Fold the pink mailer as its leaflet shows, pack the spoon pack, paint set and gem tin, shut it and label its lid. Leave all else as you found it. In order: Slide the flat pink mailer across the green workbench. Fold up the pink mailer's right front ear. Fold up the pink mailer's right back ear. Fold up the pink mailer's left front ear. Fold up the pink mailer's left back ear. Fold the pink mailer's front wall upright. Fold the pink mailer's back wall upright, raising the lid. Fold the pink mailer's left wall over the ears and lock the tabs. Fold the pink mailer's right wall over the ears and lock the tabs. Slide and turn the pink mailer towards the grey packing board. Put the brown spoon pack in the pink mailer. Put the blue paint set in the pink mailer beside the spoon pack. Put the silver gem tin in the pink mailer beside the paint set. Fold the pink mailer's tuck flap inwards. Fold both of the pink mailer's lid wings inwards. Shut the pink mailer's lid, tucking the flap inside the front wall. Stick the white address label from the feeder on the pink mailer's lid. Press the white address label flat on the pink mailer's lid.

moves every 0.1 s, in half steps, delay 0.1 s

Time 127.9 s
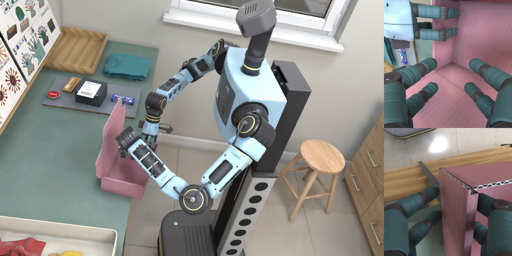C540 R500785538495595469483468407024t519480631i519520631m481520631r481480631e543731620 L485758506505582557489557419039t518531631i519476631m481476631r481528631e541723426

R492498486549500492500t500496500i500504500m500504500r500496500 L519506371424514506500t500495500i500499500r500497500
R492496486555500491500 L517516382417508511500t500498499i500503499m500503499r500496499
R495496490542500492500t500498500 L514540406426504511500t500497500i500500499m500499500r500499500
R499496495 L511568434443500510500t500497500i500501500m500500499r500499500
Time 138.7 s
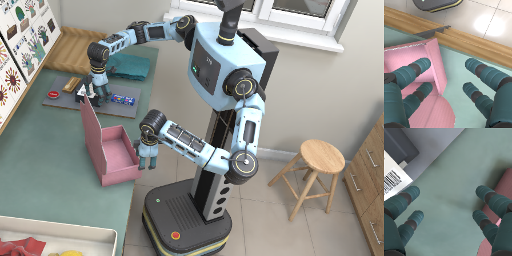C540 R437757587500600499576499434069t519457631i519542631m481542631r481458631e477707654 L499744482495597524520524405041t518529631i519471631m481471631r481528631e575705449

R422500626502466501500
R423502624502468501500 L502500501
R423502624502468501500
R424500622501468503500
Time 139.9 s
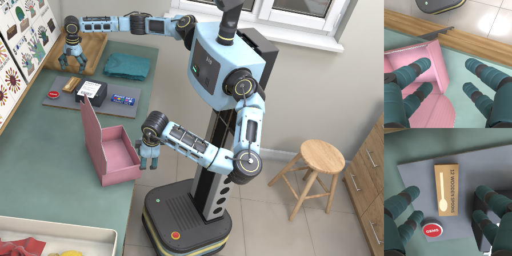C540 R400771644501600499598499482069t519457631i519542631m481542631r481458631e475703654 L500743482495597525518526405041t518529631i519471631m481471631r481528631e576705449

R503546499
R502520497
hold
hold
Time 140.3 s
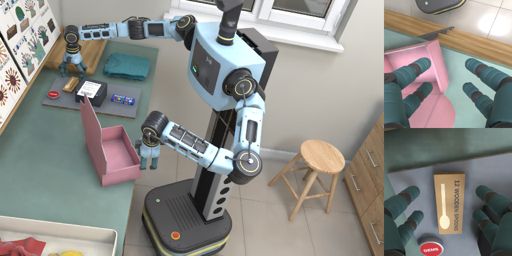C540 R400777644501600500598499482069t519457631i519542631m481542631r481458631e475706652 L500743482495597525518526405041t518529631i519471631m481471631r481528631e576705449

hold
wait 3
L504498498
hold
hold
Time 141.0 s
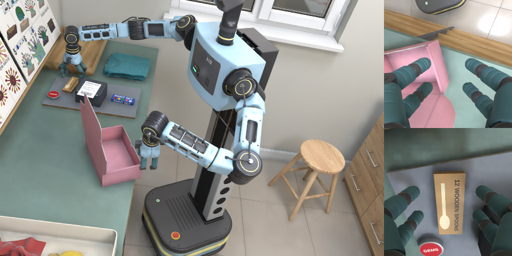C540 R400777644500600500598500482069t519457631i519542631m481542631r481458631e475706652 L500743482495597526518526405041t518529631i519471631m481471631r481528631e576705449

hold
R508510502502498508500
R512524507502496515500
R512536507 L504500500
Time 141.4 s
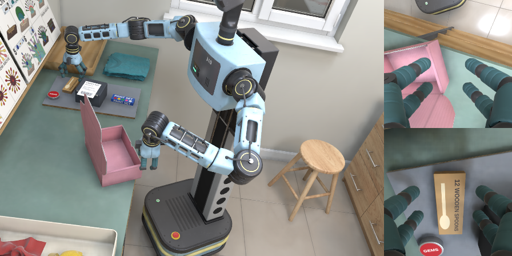C540 R401778644498600501598502482069t519457631i519542631m481542631r481458631e477706655 L500743481495597526518526405041t518529631i519471631m481471631r481528631e576705449

R508538502500498507500
R503528499
hold
R503502499
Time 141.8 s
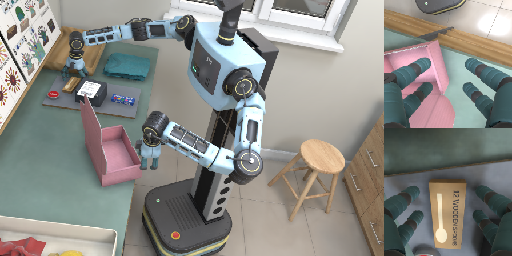C540 R401785645493600501598507483069t519457631i519542631m481542631r481458631e478708655 L500743481495597526518526405041t518529631i519471631m481471631r481528631e576705449

Rt500505500i500495500m500494500r500506500
Rt500511500i500488500m500488500r500512500
Rt500511500m500488500r500512500
Rt500504500i500497500m500498500r500503500
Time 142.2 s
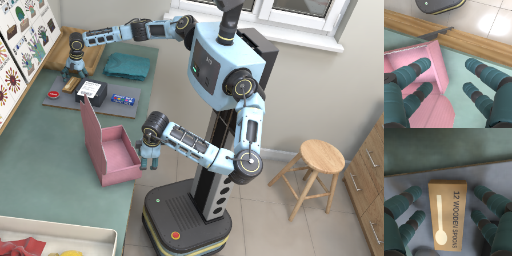C540 R401785645493600501598507483051t519466631i519534631m481533631r481467631e478708655 L500743482495597525518526405041t518529631i519471631m481471631r481528631e576705449

Rt500509498i500486497m500485497r500515497
Rt500505500i500495500m500496500r500504500
Rt500512497i500482496m500483496r500518496
Rt500520494i500470490m500470490r500530490
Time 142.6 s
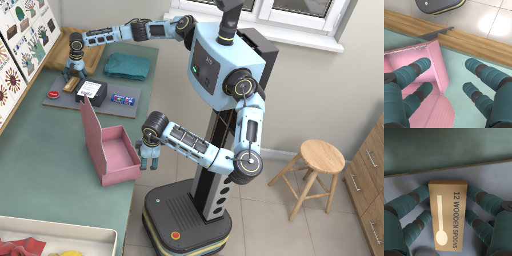C540 R401785645493600501598507483043t519471631i519529631m481529631r481471631e478708655 L500743481495597526518526405041t518529631i519471631m481471631r481528631e576705449

R503496499t500521493i500467487m500467487r500533487
R503486499t500517495i500472490m500473490r500527490
R503472499t500513497i500478493m500478493r500522493
R503452499t500510498i500481495m500481495r500518495
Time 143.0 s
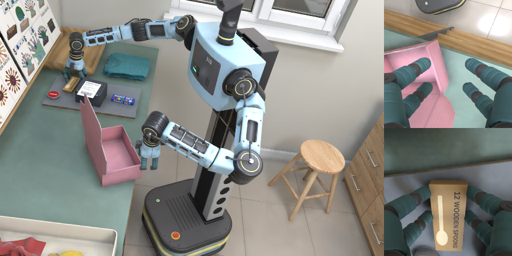C540 R401783645493600501598507484039t519473630i519528631m481528631r481473631e479707656 L500743481495597526518526405041t518529631i519471631m481471631r481528631e576705449

R502438501t500509498i500484496m500484496r500515496
R503452499t500508498i500485496m500485496r500514496
R503474499t500507499i500486497m500486497r500513497
Ri500486496
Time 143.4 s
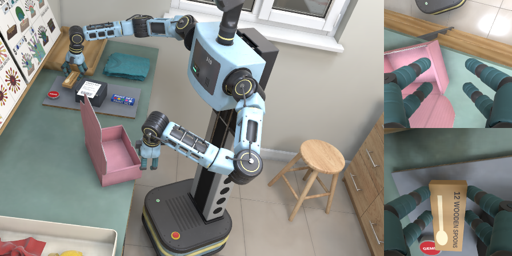C540 R401775645493600501598507484040t519472630i519528631m481528631r481472631e479704659 L500743482495597526518526405041t518529631i519471631m481471631r481528631e576705449

Rt500509498i500484496m500484496r500516496
Rt500510498
R503490499
R504458500
